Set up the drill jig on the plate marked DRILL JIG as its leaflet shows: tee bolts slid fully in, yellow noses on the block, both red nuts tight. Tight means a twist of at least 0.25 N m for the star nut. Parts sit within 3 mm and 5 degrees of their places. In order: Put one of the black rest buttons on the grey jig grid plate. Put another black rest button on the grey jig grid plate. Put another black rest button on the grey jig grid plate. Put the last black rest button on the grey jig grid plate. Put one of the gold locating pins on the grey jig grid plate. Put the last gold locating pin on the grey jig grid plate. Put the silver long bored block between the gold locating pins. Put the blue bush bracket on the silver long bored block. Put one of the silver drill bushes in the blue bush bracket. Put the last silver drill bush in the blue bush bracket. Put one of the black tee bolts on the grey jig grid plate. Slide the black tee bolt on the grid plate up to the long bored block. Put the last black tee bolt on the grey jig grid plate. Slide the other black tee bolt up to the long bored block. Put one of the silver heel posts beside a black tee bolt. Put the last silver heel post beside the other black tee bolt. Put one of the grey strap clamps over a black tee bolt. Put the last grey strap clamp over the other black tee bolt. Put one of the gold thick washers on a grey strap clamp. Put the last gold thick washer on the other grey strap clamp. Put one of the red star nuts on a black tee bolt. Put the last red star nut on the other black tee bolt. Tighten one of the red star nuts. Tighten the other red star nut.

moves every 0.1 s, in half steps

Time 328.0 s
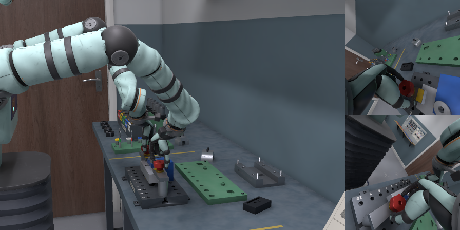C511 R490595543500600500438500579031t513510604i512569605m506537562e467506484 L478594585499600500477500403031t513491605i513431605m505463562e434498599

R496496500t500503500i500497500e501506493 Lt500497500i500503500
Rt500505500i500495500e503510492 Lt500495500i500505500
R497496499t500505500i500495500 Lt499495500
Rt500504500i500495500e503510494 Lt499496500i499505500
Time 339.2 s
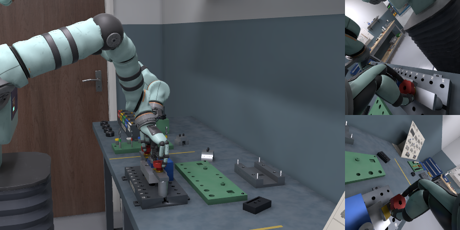C511 R489595543500600499558500419019t512517605i512560605m506537553e456499513 L478595585500600500524500597020t513483604i512440605m506462552e430508624

Rt500499500i500501500m500499500 Lt500501500i500499500
R497496499500498500500t500498500i500501500m500499500 L497496499500496500500t500501500i500499500
R499498498500480500500t500498500i500501500 L497496499500480500500t500502500i500498500
R499498498502456499500t500497500i500502500 L497496499500456500500t500503500i500498500
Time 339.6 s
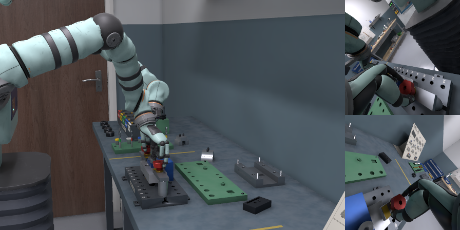C511 R490595543500600499563500422022t512515605i512562605m506537553e456498513 L478595585500600500517500599023t513485605i512438605m506462552e429507625

R496496497502430499500t500493500i500507500m500500503 L496498497500430500500t500506500i500494500m500501503
R496496497500410500500t501494500i501506500m500500505 L496496497500410500500m500502506
R496498497501400502500t501496500m500500506e530500419 L496496497500402500500m500501507
R496498497501398502500m500500505e541522388 L498496496500398500500t500501500i500498500m500501506
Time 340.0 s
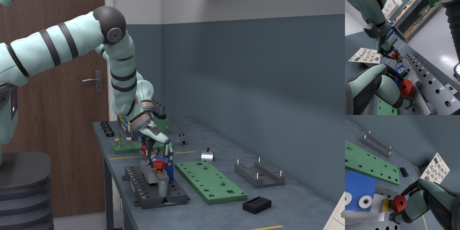C511 R489595544500600499597500476030t513509605i512568606m506536558e460495500 L478595585500600500455500589030t513490605i512432605m506464558e423499630

R500498496503400501500m499500504 L501496497500398500500m500500504
R502498495503400501500 L501496497502400499500m500500503
R498498496502400499500t500501500m500500502e509514414 L499496498502400499500
R496498497502400499500 L497498499502398499500e516496467
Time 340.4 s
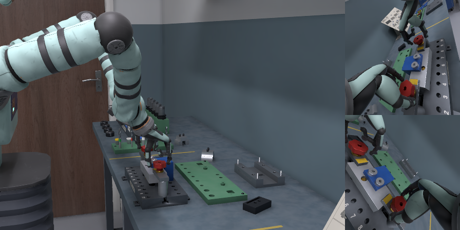C511 R489595543500600499586500550031t513509605i513569605m505536562e465499478 L478594585499600499405500532030t513491605i512431605m506464562e423492623

R499498498503400501500 L496498500502400499500e519524488
R500498500501398502500 L495500503502400499500e524534485
R501496502503398501500 L496498502502398499500e530530466
R500496500503400501500e495490552 L497498499501400502500
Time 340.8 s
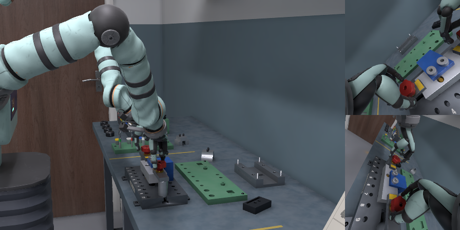C511 R489595544501600500526500597030t513510605i513569605m506536562e464495478 L478594585500600499410500456030t513490605i512431605m506464562e428497619

R499496498501400502500e506518537 L498498496501400502500
R498498496498400501500e520552517 L498498496503402501500
R500498496498400501500e524570508 L499496494503412501500
R503498496498408501500e519568519 L499496494502428499500e514510436
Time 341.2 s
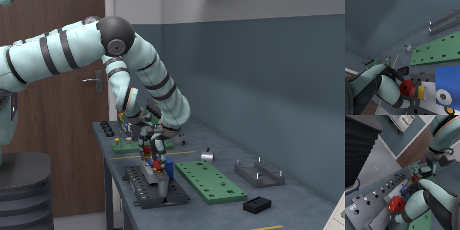C511 R489595543501600501451500587030t513510605i513569605m506536562e466503483 L478595585499600500462499408030t513490605i512431605m506464562e433498602

R502498499498444501500 L499496498502458499500
L496498502500486500500
R496496505500498500500
L496496500
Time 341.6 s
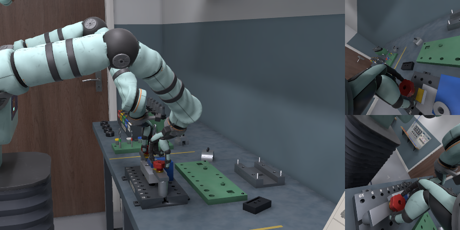C511 R490595543500600500431500572030t513510605i513569605m506536562e467508485 L478595585500600500480500402030t513490605i512431605m506464562e434498598

Rt500502500i500497500 Lt500497500i500503500
R496498497500500500500t500505500i500495500 Lt500495500i500505500
Ri500495500e501508493 L498498501t500495500
R497496499t500504500i500495500 Lt500495500i500505500
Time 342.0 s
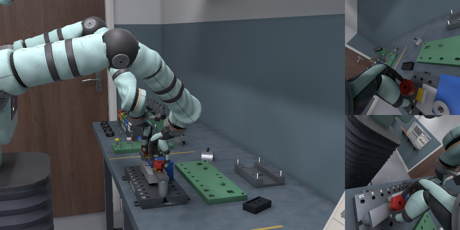C511 R489595543500600500431500572025t513513605i513565606m506536562e468508485 L478595585500600500480500402025t513487605i512435605m506464562e434498597

Rt500504500i500494500 Lt500496500i501505500
Rt500505500i500494500e503510496 Lt500496500i501505500
R498496501500502500500t500501500i500494500 Lt500496500i500501500
R498496501500518500500t500504499i501496499 L498498501500506500500t500496499i500504499
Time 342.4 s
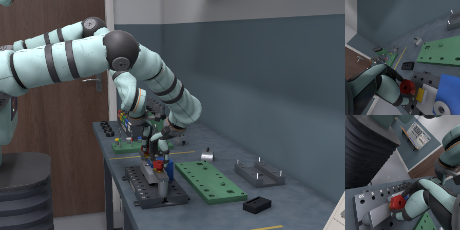C511 R489595543500600500431500572020t513515605i512560606m506536562e468509483 L478595585500600500480500402020t513484605i513438606m506464562e434498598

R497496499500536500500t500509498i501492498m500500498 L498498501500516500500t500492498i501509498m500500498
R496498500500556500500t501514497i501488497m500500497 L497498499500540500500t501488497i502513497m500500497
R496496502499574498500i501488497 L497496499500566500500
R496496502499580498500t503513498i502487497m500500497 L496496502500580500500t500488498i501513498m500500497
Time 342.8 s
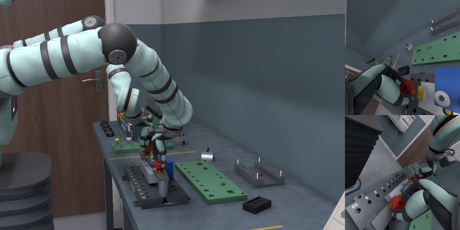C511 R489595543500600500466501594018t512517604i513559605m506536560e467504477 L478595585499600500451500413018t514482604i513439605m506464560e433497603

R496496500502582499500i502487497m500500497 L496498502499582498500m500500497
R496496500502582499500 L496498502497580499500
R498496501500580500500m500500497 L496498502498582501500m500500497
R498496501500580500500 L498498501500582500500e472508573
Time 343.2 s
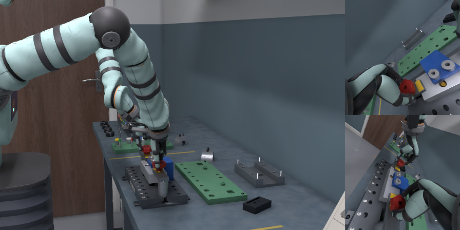C511 R489595543500600500527500596019t512517605i513559605m506536557e464496477 L478595585499600501409500458018t514482604i512439606m506464556e428497619

R497498499500582500500 L496498502499582498500
R496498500499582498500m500500498e491484543 L496498502497582499500m500500498
R496496502499580498500e499502532 L498498501498580501500
R498496501498580501500e507518521 L498498501498580501500
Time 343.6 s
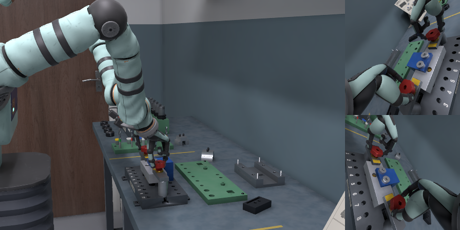C511 R490595543500600500579499562019t512517605i513559605m506536554e462492484 L478595585500600501402500519018t514482604i512439606m506464554e422498631

R497498499498582501500t503513497m500501499e513530516 L498498501498582501500i502513497m500499499
R496498497497582499500e508524532 L500498500498582501500
R496498500497582499500 L499498498498582501500
R496498502500580500500 L497496499500580500500
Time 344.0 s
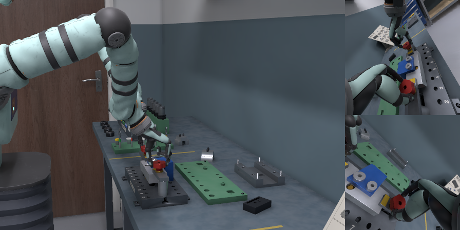C511 R490595543500600500600500503019t513517604i513559605m506537553e463496491 L478595585500600500432500574019t513483605i512440605m506463553e423495627

R496496502500580500500 L498496501500580500500e520518478
R496496502500582500500 L498498501498582501500e521544498
R497496504498582501500 L497498499500582500500e517552507
R497496504498582501500 L497496499500580500500e519560506
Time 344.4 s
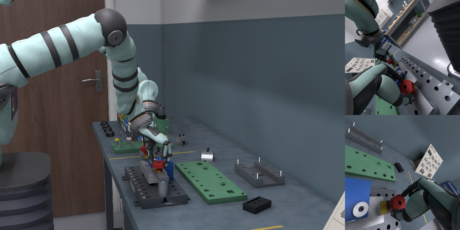C511 R490595543500600500583500444019t513517604i513559605m506537553e459497506 L478595585501600500489500599019t513483605i512440605m506463553e427501625

R497498504500576500500 L497498499501574502500t498488497e523560497
R496496502500546500500e487512536 L499498498501544502500
R496496502500516500500 L499496498500514500500
hold
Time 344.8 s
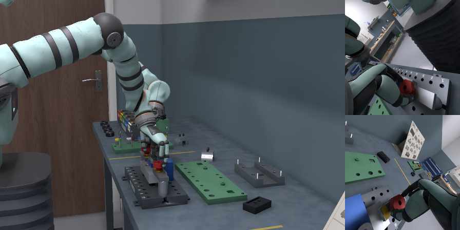C511 R489595543500600499558500418019t513517604i513559605m506537553e456498513 L478595585500600500524500597019t512483604i512440605m506463553e429508624

hold
Rt502510498i500490498 Lt500491498i502509498
R500498500t501503500i500497500 L499496498t500497500i500503500
Rt500499500i500501500 Lt500501500i500499500
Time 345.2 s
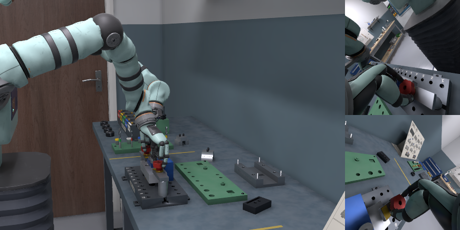C511 R490595543500600499558500418019t513516604i513560606m506537553e456499513 L478595585500600500524500597020t512483604i512439605m506463553e429509624

R497498499500496500500t500499500i501501500 L498498496500496500500t500501500i500499500
R497498499500476500500t500498500i500502500 L498498496500476500500t500502500i500498500
R499498498503452501500t500498500i500502500 L497496499500452500500t500502500i500498500
R499496498503422501500t500494500i500506500m500500501 L497496499500424500500t500505500i500494500m500500501
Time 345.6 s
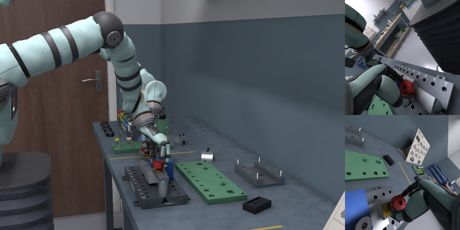C511 R490595543499600500572500431023t513514605i513563606m506537553e457497511 L478595585500600500505500600023t512485604i512437606m506463553e427506627

R496496497500398500500i500507500m500499505 L498496496500400500500t500505500i500494500m500501505
R495498498500390500500m500500505e538510399 L497496495500390500500t501504500m500501506
R496498497503388501500m500500505 L498496496500386500500m500501506
R500498496503388501500m500500505 L498496496502386499500m500500505
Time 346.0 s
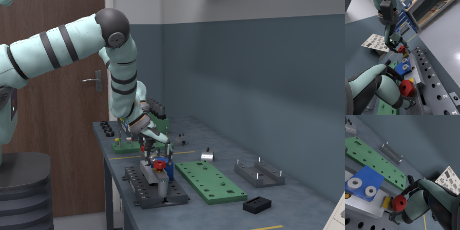C511 R489595544499600499600501505031t513509605i513569606m506537558e463497491 L478595585499600499431500572030t512490604i512431606m506464559e422496629

R500498496503388501500 L499496498502388499500
R500498496503388501500e505510419 L500496500502388499500i501500500e518488457
R499498498503388501500 L500498500502388499500e522520477
R498498501503388501500 L495500503502388499500e526542489
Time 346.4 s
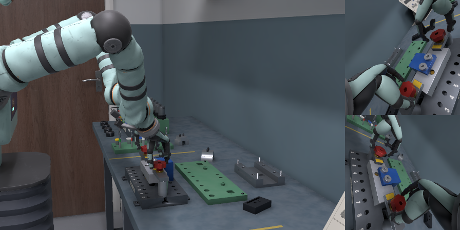C511 R489595543500600499562501579031t513509605i513569606m506537562e465498475 L478594585500600499400500494030t513490604i513431606m506464562e425494622

R499496503503388501500 L492500502501388502500
R501494502502388499500e499498550 L496498500501388502500
R499494498503386501500e514536527 L498498496503390501500
R497498495499386503500e523566510 L499496494504396500500e526512415
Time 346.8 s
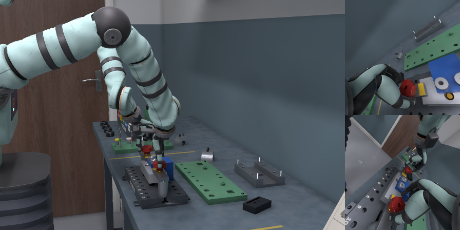C511 R489595544501600501479499598031t513509605i513569606m506537562e465498482 L478595586500600499439499421030t513490604i513431606m506464562e432496607

R501500493498398501500e523574513 L499496494503408501500e519516427
R502500495498438501500 L497498495500444500500
L496498497500480500500
hold
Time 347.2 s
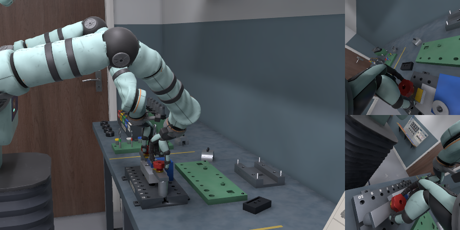C511 R490595543500600500435500576031t513509605i513569606m506537562e467507484 L478595585500600500479500402030t513490604i513431606m506464562e434498597

L496496502
R497496499
hold
hold
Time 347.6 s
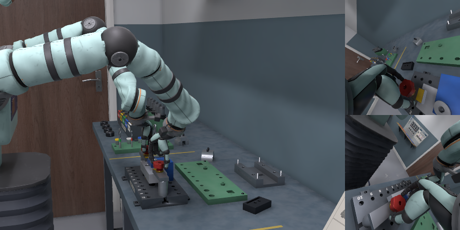C511 R489595543500600500436500576031t513509605i513569606m506537562e467507484 L478595585500600500479500402030t513490604i513431606m506464562e434498597

R499498498 L499500503
hold
hold
L497496499
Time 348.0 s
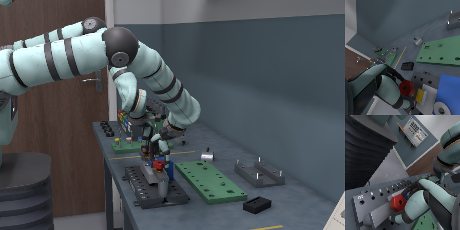C511 R490595543500600500436500577031t513509605i513569606m506537562e467507484 L478595585500600500479500402030t513490604i513431606m506464562e434498597

hold
Rt500505500i500496500 Lt500495500i500505500
R497496499500498500500
Rt500505500i500496500 Lt500495500i500505500
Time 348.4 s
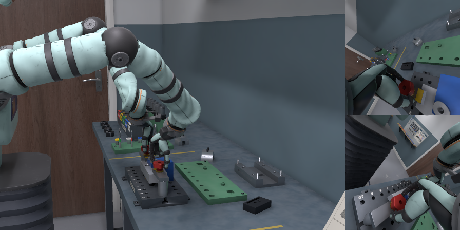C511 R490595543500600500435500576026t513513605i513566606m506537562e467507484 L478595585500600500479500402025t513487604i513435606m506464562e434498597

Rt500504500i500495500 Lt500496500i500506500
R497498499499502498500t500504500i500494500 Lt500496500i500506500
Rt500504500i500494500 Lt500496500i500501500
R497496499500510500500t500504500i500493500e503508485 L496498502500508500500t500499500i500503499
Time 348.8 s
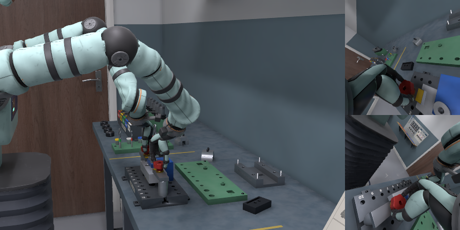C511 R490595543500600500436500577020t513516605i513561606m506537562e467507484 L478595585500600500478500402021t513484605i513438606m506464562e434498597

R497496499500528500500t500502499i500496499e502504470 L497498499500520500500t500494499i500508498m500500499
R496498500500550500500t500507499i501492498m500500499 L497498499500540500500t500490498i501513497m500500497
R496498502500572500500t501512498i501488497m500500497 L498496501500566500500t500488497i501513497
R498496501500584500500t502513498i501488497 L496496502499582498500t500488497i502513497m500500497
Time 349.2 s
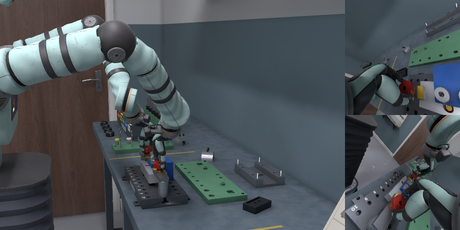C511 R490595542500600500476500597019t512517604i513560605m506537560e467504477 L478595585499600500443500418019t513483604i512440605m506464559e433497603

R496496502502588499500t502514497i501487497m500500497 L496498500499588498500m500500497
R496496502501588497500t502513497m500500497 L496498500500588500500e476520598
R498496501500588500500 L496496502498588501500m500500497
R498496501500588500500m500500497 L497496504497588499500
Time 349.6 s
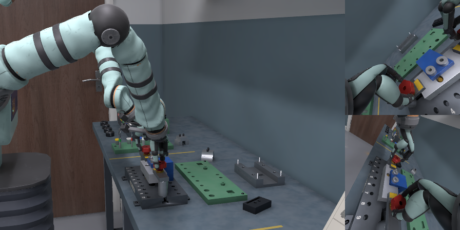C511 R490595543500600500542500591018t512517604i513560605m506537557e464495477 L478595585499600501404499472019t514483604i513440605m506464556e428499622

R497496499499588498500 L497498504497588499500e466514569
R497496499499590498500e494490541 L498498501497590499500t499488498m500500498
R497496499499590498500t503513498m500500498e504510525 L497496499499590498500
R497498499497588499500e511528521 L498496501499588498500
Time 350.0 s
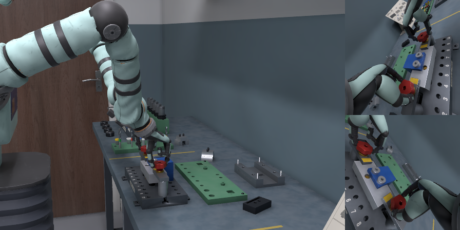C511 R490595543500600500590500544018t512517604i513560605m506537554e462493484 L478595585500600501408500538019t514483604i513440605m506464554e421500633

R497498499498588501500e510530528 L500496500498588501500m500499499
R496498497498588501500m500501499 L500498500498590501500
R497498499497588499500 L500496500500590500500e524496456
R496496502497588499500 L498496501500588500500
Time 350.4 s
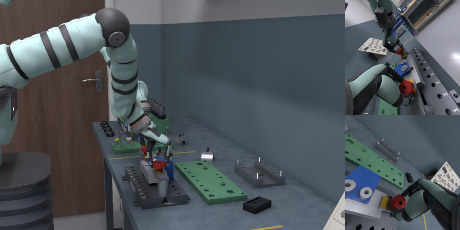C511 R490595542499600500598501478019t513517605i513560605m506538553e462496495 L478595585501600500453500588019t513484604i513440605m506463553e424495625

R496496502499588498500 L498496501500588500500e522544495
R497498499499590498500 L500496500500588500500e521558505
R497498499498590501500 L500496500501588502500e523568501
R497496499498568501500 L500498500501568502500
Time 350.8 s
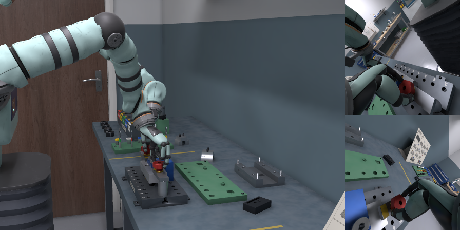C511 R490595543499600500564501423019t513517605i513560605m506538553e458498509 L478595585500600500517500599019t513483604i513440605m506463553e428506625

R498496501500532500500e490508528 L500498500500530500500e512530496
R497498499
R497496499499500498500
hold
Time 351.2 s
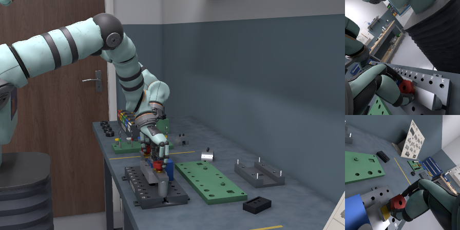C511 R490595543500600500557500418019t513517605i513560605m506538553e456499513 L478595585500600500524500597019t514483604i512439605m506463553e429509624

Rt501506499i501493499 Lt499494499i501507499
Rt500499500i500499500 Lt501500500i500500501
R497498499i500501500 Lt500501500i500499500
Rt500498500i500501500 Lt500502500i500499500
R499498498500486500500t500498500i500502500 L499496498500488500500t499502500i500499499
R499498498500464500500t500497500i500502500 L499496498500466500500t499503500i500498500
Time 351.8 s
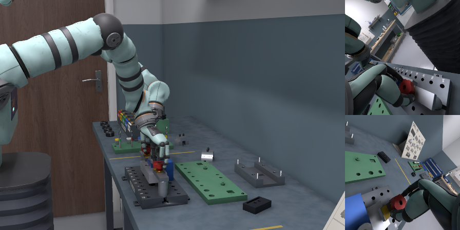C511 R490595543500600500561500421022t513515605i513562606m506538553e456498513 L478595585500600500520500598022t514485604i512437605m506463553e429509625

R497498499500438500500t500493500i500508500m500499503 L497496499502438499500t499506500i500494500m500501503
R497496499500410500500t500495500i500506500m500499506 L496496497500410500500m500500505
R496496497501392502500m500498506e531494412 L495496496500392500500m500500506
R495498496503388501500m500500505e542518381 L496496497500388500500m500500505
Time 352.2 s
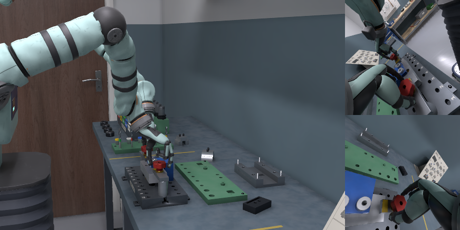C511 R490595543499600499596500473030t513509605i513568606m506536558e460495501 L478595585500600500458500591030t513490604i512431605m506463557e423500630

R499498494503388501500m500500504 L500496496500388500500m500500504
R502498495503388501500 L501496497500388500500
R501498497503388501500e508516408 L500498500502388499500m499500502e515476451
R499498498503388501500 L500498500502388499500e519502468
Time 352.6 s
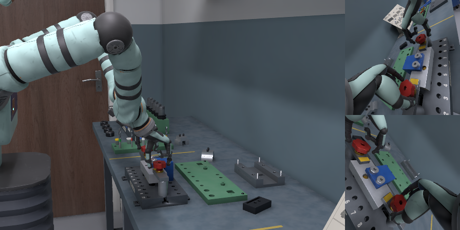C511 R490595543500600498583501555031t513509605i513569606m506536562e465499477 L478595585499600499404500527031t513491604i512431605m505463561e424492623

R497498499503388501500 L496498500502388499500m500500501e523528484
R498496501504388500500 L494498501503388501500e530540475
R501496502503388501500e494486550 L495500503503388501500
R500496500500388500500e505514545 L496500500503388501500
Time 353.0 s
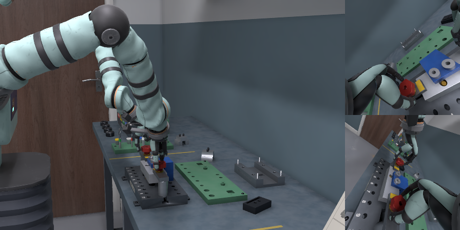C511 R490595543501600500512500599031t513509605i513569606m506536562e464496480 L478595586500600499417499444031t513491604i512431605m505463562e429497616

R498496496500388500500e518548522 L498498496503388501500
R500496496501390502500e525574509 L498496492503388501500
R501498493498416501500e521566510 L498496492502414499500
R500500496498462501500 L499496494500460500500
